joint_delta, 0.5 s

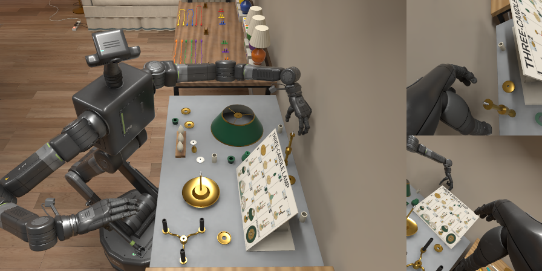R joints -48 65 68 113 146 -64 -63, 329 -372 341, 35 54 -77, 42 64 64, 96, tips 15 -12 123, 21 106 124, 4 106 125, -13 107 122, -28 104 102. L joints 84 47 -60 53 90 -71 -32, 639 393 250, 0 0 -100, -84 54 0, 81, tips 15 2 124, 24 -92 125, 6 -96 125, -10 -40 66, -21 -39 60. Torso joints 258. Base. Camera 821 -727 1197, -36 63 -69, 87 50 0

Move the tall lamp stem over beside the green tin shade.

R500500501500500499501500 L478501504502500517494459t500478500i500516500m500523500r500500500l500500499 B500500500
